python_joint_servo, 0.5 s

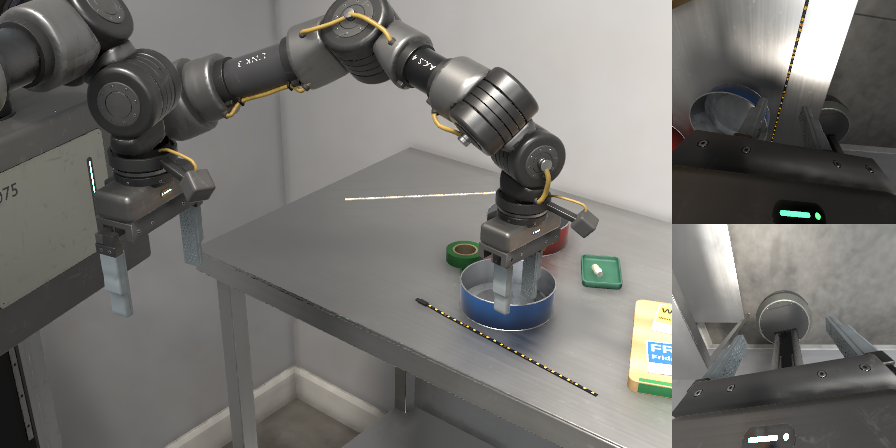R joints 130 16 -86 118 -84 41 -164, 378 -85 239, 0 0 -100, 0 -100 0, 110. L joints 116 16 -136 61 -68 40 112, 658 293 87, 0 0 -100, -34 -94 0, 46. Torso joints 627. Camera 964 -729 719, -44 78 -44, 88 48 -3
right.servo_j([2.274, 0.273, -1.495, 2.053, -1.460, 0.719, -2.864])
right.gripper.move(0.110)
left.servo_j([2.019, 0.277, -2.373, 1.060, -1.189, 0.697, 1.963])
left.gripper.move(0.046)
torso.move(0.627)

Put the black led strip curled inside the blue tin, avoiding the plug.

left.servo_j([1.943, 0.304, -2.306, 1.068, -1.189, 0.605, 1.969])
left.gripper.move(0.020)
